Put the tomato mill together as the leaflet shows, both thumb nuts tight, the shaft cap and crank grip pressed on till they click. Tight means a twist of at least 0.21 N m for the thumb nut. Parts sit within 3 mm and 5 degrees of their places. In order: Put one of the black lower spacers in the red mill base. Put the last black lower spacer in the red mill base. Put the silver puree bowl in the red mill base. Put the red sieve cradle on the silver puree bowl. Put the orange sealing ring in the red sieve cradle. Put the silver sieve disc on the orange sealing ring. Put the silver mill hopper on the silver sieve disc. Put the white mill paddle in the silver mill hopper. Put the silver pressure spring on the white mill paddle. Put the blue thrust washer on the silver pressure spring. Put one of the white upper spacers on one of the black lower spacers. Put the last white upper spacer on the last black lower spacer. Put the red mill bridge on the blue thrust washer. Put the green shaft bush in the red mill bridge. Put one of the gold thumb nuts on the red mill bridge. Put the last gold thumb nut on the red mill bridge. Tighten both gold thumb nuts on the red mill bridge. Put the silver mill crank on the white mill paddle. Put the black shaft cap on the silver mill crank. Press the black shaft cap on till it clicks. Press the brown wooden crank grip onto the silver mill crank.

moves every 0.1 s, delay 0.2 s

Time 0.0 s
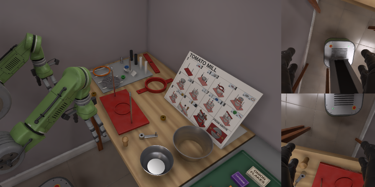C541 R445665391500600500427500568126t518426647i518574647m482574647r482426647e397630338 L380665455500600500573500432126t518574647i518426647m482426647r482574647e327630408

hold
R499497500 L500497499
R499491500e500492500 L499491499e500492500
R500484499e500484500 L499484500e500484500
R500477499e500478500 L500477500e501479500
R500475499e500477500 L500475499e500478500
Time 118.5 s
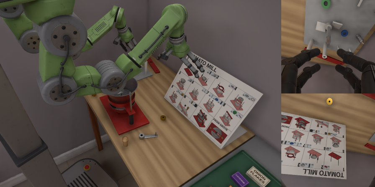C541 R541623443521595523427500569126t519399627i518602628m482602629r482397628e471604395 L482654538524594525427500568032t518524647i518477647m482476647r482524647e409619476

hold
hold
hold
Rt500506505i500493504m500493504r500507504 L500510500501500500500
Rt500511509i500487508m500487508r500513508 L501521501
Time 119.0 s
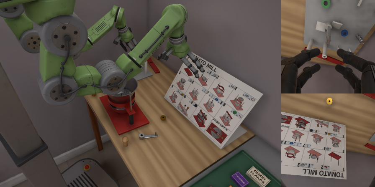C541 R541624443521595523427500569126t519399627i518602628m482602629r482397628e471604395 L482654538524594525427500568032t518524647i518477647m482476647r482524647e409619476

Rt500512510i500487509m500487509r500513508 L500527501
Rt500512509i500488508m500488508r500512508 L499526501
Rt500512508i500489507m500489507r500511507 L499525500
Rt500511507i500487508m500487508r500512508 L499521499
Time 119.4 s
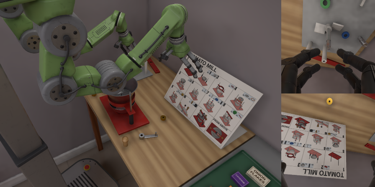C541 R541623443521595523427500569126t519409635i518591635m482591636r482408635e471604395 L482661538523594525427499568032t518524647i518477647m482476647r482524647e409620476

Rt500510506i500488507m500488507r500512507 L499515499
Rt500508504i500489505m500489505r500511505 L499509499
Rt500507502i500488502m500488502r500512502
Rt500506500i500489500m500488500r500511500
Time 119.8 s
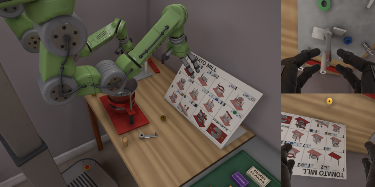C541 R541623443521595523427500569126t519423645i518578645m482577645r482422644e471604395 L482670538523594525427500568032t518524647i518477647m482476647r482524647e408623475

Rt500505500i500489500m500489500r500512500 L499499500
Rt500505500i500489500m500489500r500512500
Rt500509500i500488500m500489500r500512500
Rt500510500i500489500m500489500r500512500
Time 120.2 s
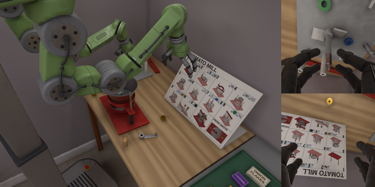C541 R541623443521595523427500569115t519432647i518563647m482562647r482437646e471604395 L482672538523594525427500568032t518524647i518477647m482476647r482524647e407623475

R498499500t500510500i500489500m500489500r500512500
R498499501t500509500i500489500m500489500r500512500
Rt500509500i500488500m500489500r500512500
Rt500509500i500488500m500488500r500512500
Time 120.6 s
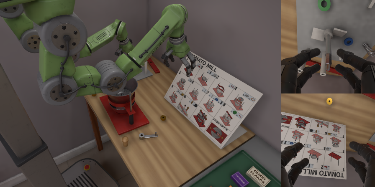C541 R541623443521595523427500569090t519443647i518549647m482549647r482452647e471604395 L482672538523594525427500568032t518524647i518477647m482476647r482524647e407623475

Rt500509500i500488500m500488500r500511500
Rt500510500i500495500m500495500r500505500
Rt500509500i500495500m500495500r500504500
Rt500512500
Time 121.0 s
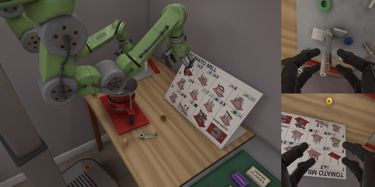C541 R541623444521595523427500569064t519455647i518535647m482535647r482466647e471604396 L482672538523594525427500568032t518524647i518477647m482476647r482524647e407623475

Rt500504499i500492498m500491498r500508498
Rt500501500i500499500m500499500r500501500
Rt500501500i500499500m500500499r500500501 Lt500499500i500501500m500501500r500498500
Rt500510498i500491498m500491498r500509498 Lt500495500i500505500m500505500r500495500
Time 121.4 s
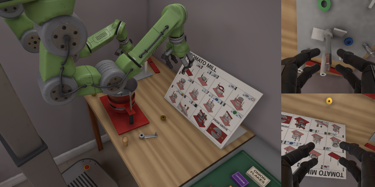C541 R541623444521595523427500569046t519467647i518529646m482529647r482471646e471604396 L482672538523594525427500568032t518524647i518477647m482476647r482524647e407623475

Rt500503500i500502500m500502500r500498500 Lr500494500
Rt500501500 Lt500495500i500505500m500505500r500494500
Rr500494501 Lt500495500i500505500m500505500r500494500
Lt500495500i500505500m500505500r500494500
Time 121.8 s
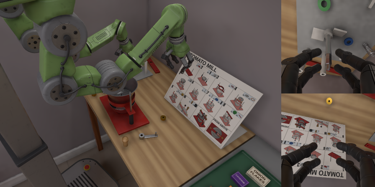C541 R541623444521595523427500569035t519472646i518524645m482524645r482476645e471604396 L482672538523594525427500568024t518520647i518480647m482480647r482520647e407623475

Lt500495500i500505500m500505500r500494500
Lt500495500i500505500m500505500r500494500
Lt500495500i500505500m500505500r500494500
Lt501500500i500502500m500506500r500494500
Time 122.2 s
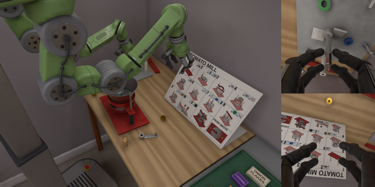C541 R541623444521595523427500569043t519471646i518530646m482530646r482470646e471604396 L482672538523594525427500568013t518514646i518486647m482485647r482513647e407623475

Lt500501500i500500499m500506500r500495500
Li500500499m500506499
Lt500494498i500508497m500506497r500494497
Lt500488495i500517493m500514492r500485491
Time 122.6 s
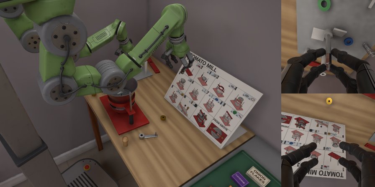C541 R541623444521595523427500569043t519471646i518530646m482530646r482470646e471604396 L482671538523594525427500568010t519513647i518487647m482491647r482506647e407623475

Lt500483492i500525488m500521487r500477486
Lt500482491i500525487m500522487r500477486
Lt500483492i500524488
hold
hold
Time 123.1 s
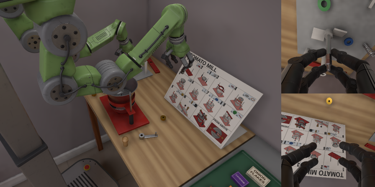C541 R541623444521595523427500569043t519471646i518530646m482530646r482470646e471604396 L482672538523594525427500568006t519511646i518489646m482494645r482504646e407623475

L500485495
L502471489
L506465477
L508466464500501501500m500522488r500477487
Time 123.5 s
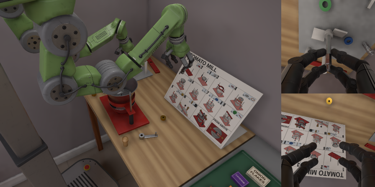C541 R541623444521595523427500569043t519471646i518530646m482530646r482470646e471604396 L483668537524594526427500568000t519507645i518494644m482494645r482504646e407623474

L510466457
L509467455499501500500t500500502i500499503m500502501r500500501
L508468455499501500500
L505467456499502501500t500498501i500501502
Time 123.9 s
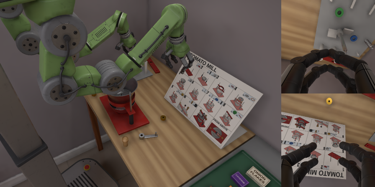C541 R541623444521595523427500569043t519471646i518530646m482530646r482470646e471604396 L486653523524594526428499569000t519506644i518496644m482494645r482504646e409621470

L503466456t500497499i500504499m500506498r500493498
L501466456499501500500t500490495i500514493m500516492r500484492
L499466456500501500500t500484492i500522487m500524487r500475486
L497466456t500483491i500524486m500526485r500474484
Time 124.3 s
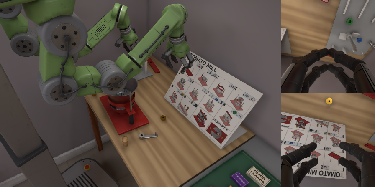C541 R541623444521595523427500569043t519471646i518530646m482530646r482470646e471604396 L489639504524594525429500571000t519507647i518494647m482493647r482506647e411618464

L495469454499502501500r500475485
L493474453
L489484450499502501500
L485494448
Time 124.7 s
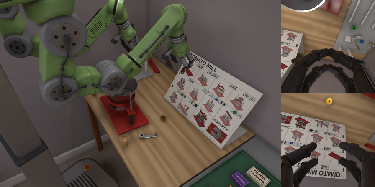C541 R541623444521595523427500569043t519471646i518530646m482530646r482470646e471604396 L488626485525594525431500572000t519505646i518495646m482495647r482505647e411613457

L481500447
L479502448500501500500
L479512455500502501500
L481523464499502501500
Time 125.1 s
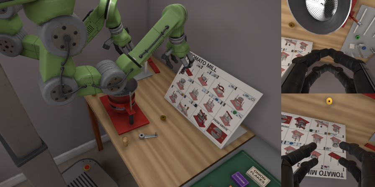C541 R541623444521595523427500569043t519471646i518530646m482530646r482470646e471604396 L482623463525594525432499573000t519505646i518495646m482495647r482505647e405610449

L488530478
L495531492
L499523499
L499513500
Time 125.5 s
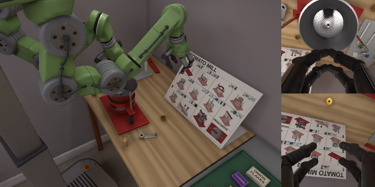C541 R541623444521595523427500569043t519471646i518530646m482530646r482470646e471604396 L476633451526594524433499574000t519505646i518495646m482495647r482505647e397616445

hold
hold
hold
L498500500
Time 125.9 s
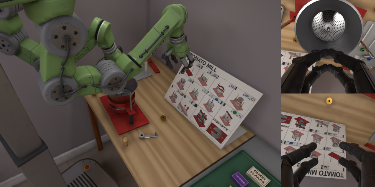C541 R541624444521595523427500569043t519471646i518530646m482530646r482470646e471604396 L476638451525594524433499574000t519505646i518495646m482495647r482505647e396621445

L499500503t500485492i500522487m500524486
L500502515t500492495i500513492m500515491r500485491
L501504529500499500500t500507499i500495499m500496498r500504498e499501508
L501506542t500517501i500482501m500483500r500518500e499501511
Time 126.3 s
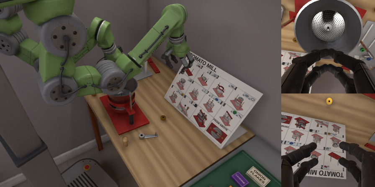C541 R541623444521595523427500569043t519471646i518530646m482530646r482470646e471604396 L476638452525594523433499575000t519506646i518495646m482494646r482505647e396621445

L501506549500498500500t500517501i500481502m500482501r500518501
L502508551
L502508551501499499500
L502509551501498499500i500498500m500498500
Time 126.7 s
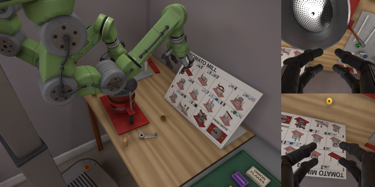C541 R541623444521595523427500569043t519471646i518530646m482530646r482470646e471604396 L477641470524594523432500573026t519522646i518480647m482480646r482520647e396622449

L502509551
L502509551500498500500
L502509551
L502509551501499499500
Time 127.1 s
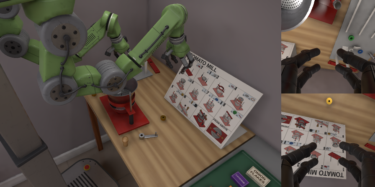C541 R541623444521595523427500569043t519471646i518530646m482530646r482470646e471604396 L479645492524594524430500572032t519524646i518476647m482476647r482523647e399624455

L502509551501499499500
L502509551501498500500
L503509550501498500500
L503508548
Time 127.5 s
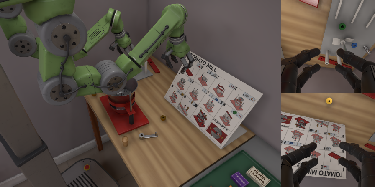C541 R541623444521595523427500569043t519471646i518530646m482530646r482470646e471604396 L480649514524594524429500570032t519524646i518476647m482476647r482523647e404623464

L502507544501499499500
L501506535
L500504524501499499500
L499501511
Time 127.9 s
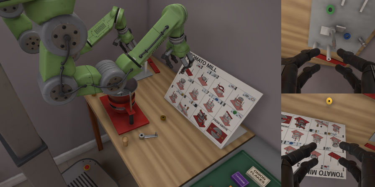C541 R541623444521595523427500569043t519471646i518530646m482530646r482470646e471604396 L482653534523594525427500569032t519524646i518476647m482476647r482523647e409620474

hold
hold
L499499499500500500500
hold
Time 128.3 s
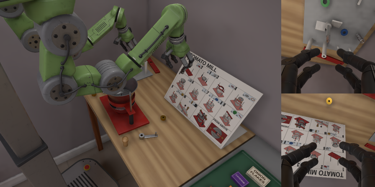C541 R541623444521595523427500569043t519471646i518530646m482530646r482470646e471604395 L482654539524594525427500568032t519524646i518476647m482476647r482523647e410619477

L499502500500499500500
L499510500500497500500
L499519499500496500500
L499524499500497500500
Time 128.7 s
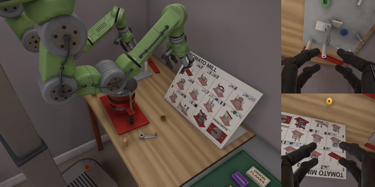C541 R541623444521595523427500569043t519471646i518530646m482530646r482470646e471604396 L482655539523594525426500568032t519524646i518476647m482476647r482523647e410619477

L499526499
L499525500
L499522499
L498516499
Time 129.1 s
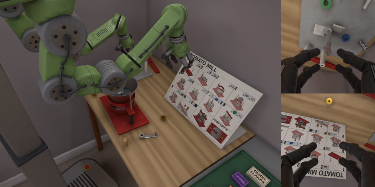C541 R541623444521595523427500569043t519471646i518530646m482530646r482470646e471604396 L482665539522594526424500565032t519524646i518476647m482476647r482523647e409622476

L499509500
L499504500
hold
hold
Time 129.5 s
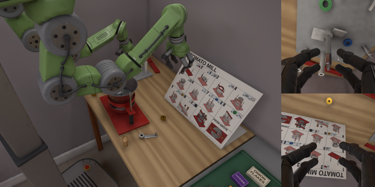C541 R541623444521595523427500569043t519471646i518530646m482530646r482470646e471604396 L482672539522594526424500565032t519524646i518476647m482476647r482523647e408623475

hold
Lt500496500i500506500m500505500r500494500
hold
Lt500496500i500506500m500505500r500494500
Lt500496500i500506499m500505500r500494499
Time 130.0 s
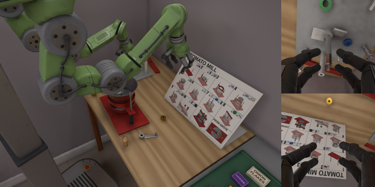C541 R541623444521595523427500569043t519471646i518530646m482530646r482470646e471604396 L482672539522594526424500565027t519522646i518479647m482478647r482521647e408623475

Lt500496500i500506500m500505500r500494500
Lt500496500i500505500m500505500r500494500
Lt500496500i500505500m500505500r500495500
Lt500496500i500505500m500505500r500494500
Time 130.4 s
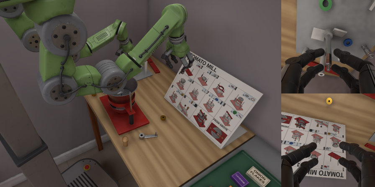C541 R541623444521595523427500569043t519471646i518530646m482530646r482470646e471604396 L482672539522594526424500565015t519517646i518486647m482484647r482514647e408623475

Lt500496500i500501500m500505500r500494500
Lt500498501m500505500r500494500
Lt500501500m500505500
Lm500505500
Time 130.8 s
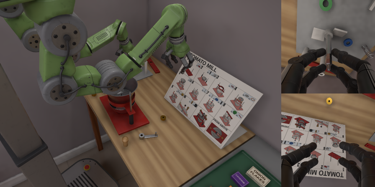C541 R541623444521595523427500569043t519471646i518530646m482530646r482470646e471604396 L482672539522594526424500565010t519513647i518488647m482490647r482507647e408623475

Lt500493497i500511496m500508496r500491496
Lt500486494i500520491m500517491r500482490
Lt500481492i500526487m500523486r500475485
Li500525487
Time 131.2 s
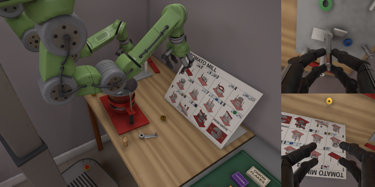C541 R541623444521595523427500569043t519471646i518530646m482530646r482470646e471604396 L482672539522594526424500565008t519513646i518489647m482493647r482505647e408623475

hold
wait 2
L499495499t500481490i500528484m500525485r500473483
L499492499i500529483m500526484
L499488500
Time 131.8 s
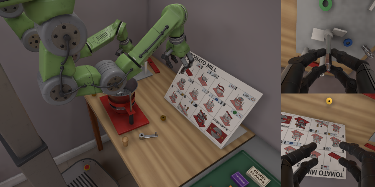C541 R541623444521595523427500569043t519471646i518530646m482530646r482470646e471604396 L482672539522594526424500565006t519511646i518489647m482494646r482504646e408623475

L499485500
L498479500
L499476499
L499484499
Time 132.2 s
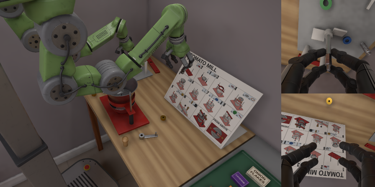C541 R541623444521595523427500569043t519471646i518530646m482530646r482470646e471604396 L482668539522594526424500565006t519511646i518489647m482494646r482504646e408623475

hold
hold
hold
hold
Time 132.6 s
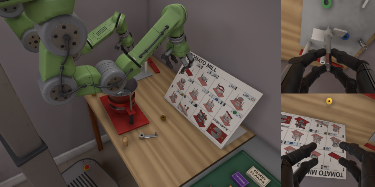C541 R541623444521595523427500569043t519471646i518530646m482530646r482470646e471604396 L482661539522594526424500565006t519511646i518489647m482494646r482504646e409621476

L502490487500501500500
L506480473
L510473463500502500500
L511470457
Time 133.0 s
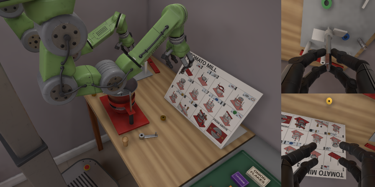C541 R541623444521595523427500569043t519471646i518530646m482530646r482470646e471604396 L482660537522594526424500565006t519511646i518489647m482494646r482504646e409621475

L510468454499502501500
L508468453499503501500
L506467453
L503468453499503500500
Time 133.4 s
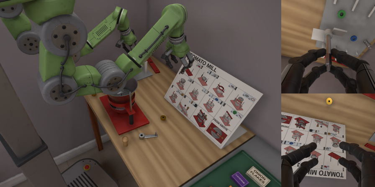C541 R541623444521595523427500569043t519471646i518530646m482530646r482470646e471604396 L487648520523594526426500567006t519511646i518489647m482494646r482504646e411620469

L501467452
L499467452499502501500
L496469452500503501500
L494472451500503501500
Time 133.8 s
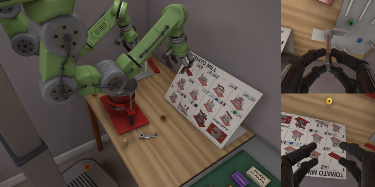C541 R541623444521595523427500569043t519471646i518530646m482530646r482470646e471604396 L489635500524594524429500570006t519511646i518489647m482494646r482504646e412616462

L490482448499503501500
L486493446499503501500
L482498446499503501500
L480501448499503501500
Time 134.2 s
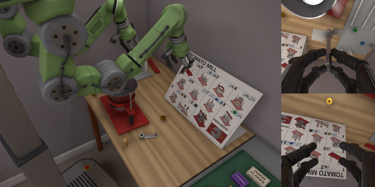C541 R541623444521595523427500569043t519471646i518530646m482530646r482470646e471604396 L487624479524594524431499573006t519511646i518489646m482494646r482504646e411611454

L479510453
L480521460499502500500
L487529476
L494531491
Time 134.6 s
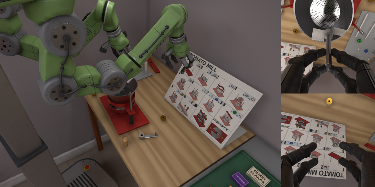C541 R541623444521595523427500569043t519471646i518530646m482530646r482470646e471604396 L480625457525594522434499575006t519511646i518489646m482494646r482504646e402611446

L498523498
L499513500
L499505500
hold
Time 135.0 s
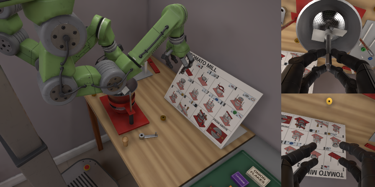C541 R541623444521595523427500569043t519471646i518530646m482530646r482470646e471604396 L477637451525594522435500576006t519511646i518489646m482494646r482504646e398621445

hold
hold
L497505499500502500500
L497509498501504500500
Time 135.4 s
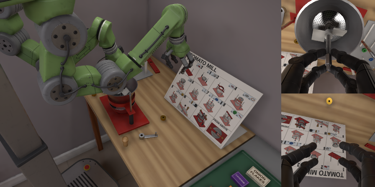C541 R541623444521595523427500569043t519471646i518530646m482530646r482470646e471604396 L477638451525594521435500576006t519511646i518489646m482494646r482504646e397622445

L497508498
L498505499e497501501
L498503500e497500501
L498503500e498501501
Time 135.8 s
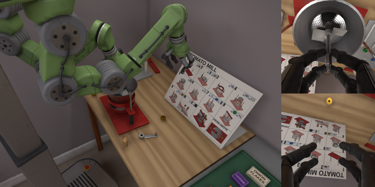C541 R541623444521595523427500569043t519471646i518530646m482530646r482470646e471604396 L476641450526594521438499578006t519511646i518489646m482494646r482504646e396624445

L498503500e499502501
L499503500e499501500
hold
L498500500
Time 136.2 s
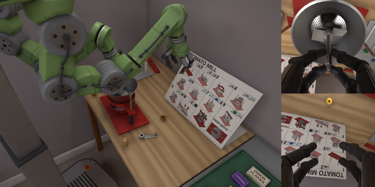C541 R541623444521595523427500569043t519471646i518530646m482530646r482470646e471604396 L476643450526594521438499578006t519511646i518489646m482494646r482504646e395624445

hold
hold
L499502500
L499506500
